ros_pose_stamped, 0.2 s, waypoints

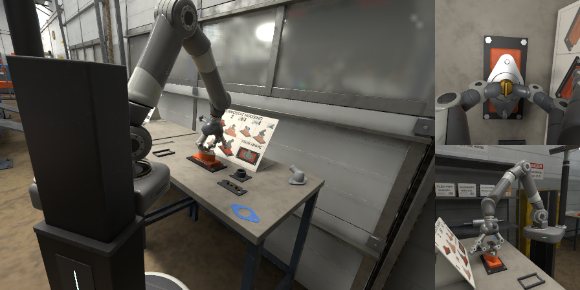R 522 -113 80, 19 23 -96, 86 -51 5, 16, tips 0 -21 157, 30 116 164, 0 18 159, -30 114 166. Base. Camera -426 -398 435, 92 22 -31, 26 -96 8
pose: {position: {x: 0.5221, y: -0.1128, z: 0.0800}, orientation: {x: -0.858, y: -0.492, z: -0.139, w: 0.053}}
gripper: {position: 0.0156}
thumb: {thumb_x: 0.0000, thumb_y: -0.0211, thumb_z: 0.1574}
index: {index_x: 0.0303, index_y: 0.1157, index_z: 0.1644}
middle: {middle_x: 0.0000, middle_y: 0.0178, middle_z: 0.1592}
ring: {ring_x: -0.0303, ring_y: 0.1144, ring_z: 0.1656}
base: {forward: 0.0000, left: 0.0000, turn_left: 0.000}

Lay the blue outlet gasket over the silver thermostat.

pose: {position: {x: 0.5221, y: -0.1128, z: 0.0859}, orientation: {x: -0.858, y: -0.492, z: -0.139, w: 0.053}}
gripper: {position: 0.0158}
thumb: {thumb_x: 0.0000, thumb_y: -0.0206, thumb_z: 0.1575}
index: {index_x: 0.0303, index_y: 0.1236, index_z: 0.1579}
middle: {middle_x: 0.0000, middle_y: 0.0185, middle_z: 0.1602}
ring: {ring_x: -0.0303, ring_y: 0.1239, ring_z: 0.1577}
